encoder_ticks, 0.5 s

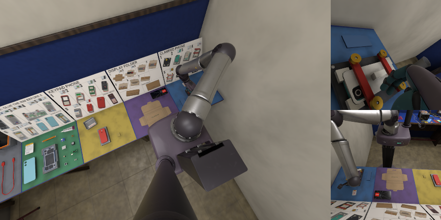R joints 52 79 36 88 101 -76 -9, 387 -276 75, -3 -2 -100, -81 -59 3, 36, tips 14 21 124, 24 72 126, 6 72 125, -10 40 66, -22 39 59. Torso joints 874. Base. Camera -6 130 932, 33 -14 -93, -39 -92 0
2638,2945,2458,3055,3192,1184,1940,36,14,21,124,24,72,126,6,72,125,-10,40,66,-22,39,59,874,0,0,2048

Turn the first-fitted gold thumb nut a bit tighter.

2624,2972,2443,3040,3164,1202,1931,37,15,21,124,24,72,126,6,72,125,-10,40,66,-22,39,59,874,0,0,2048
